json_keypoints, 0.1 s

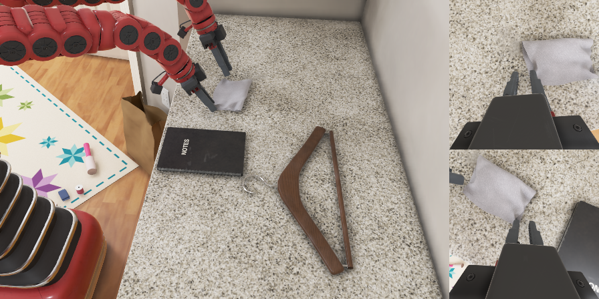R 736 91 31, 46 21 -86, 34 -94 -5, 17. L 767 261 34, 43 -10 -90, -13 -99 5, 21. Camera 840 -813 757, -5 71 -70, 100 8 1
{"right": {"points": [680.9, 65.2, 134.4, 729.5, 108.4, 31.9, 742.3, 73.4, 30.0]}, "left": {"points": [715.1, 273.0, 141.7, 764.3, 240.2, 35.3, 769.6, 281.3, 33.1]}}

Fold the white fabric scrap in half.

{"right": {"points": [676.8, 60.7, 171.1, 724.5, 103.4, 67.9, 738.8, 68.9, 67.0]}, "left": {"points": [709.7, 266.1, 177.4, 758.3, 230.9, 70.5, 765.6, 280.5, 69.2]}}
